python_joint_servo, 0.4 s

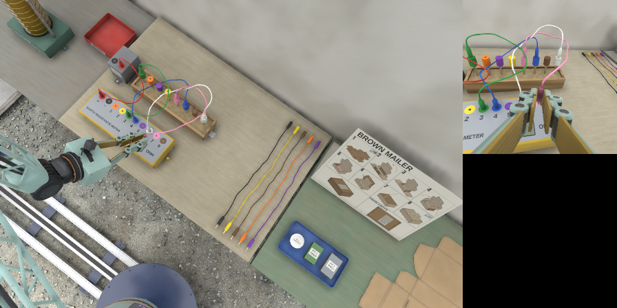R joints -58 47 136 -109 57 4, 575 374 169, 80 -21 -56, -25 -97 0, 11. Torso joints 155. Camera 419 0 1282, 26 8 -96, 58 -81 9
arm.servo_j([-1.017, 0.823, 2.382, -1.910, 0.994, 0.074])
arm.gripper.move(0.011)
torso.move(0.155)

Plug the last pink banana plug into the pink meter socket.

arm.servo_j([-0.951, 0.917, 2.317, -2.001, 0.994, 0.104])
arm.gripper.move(0.000)
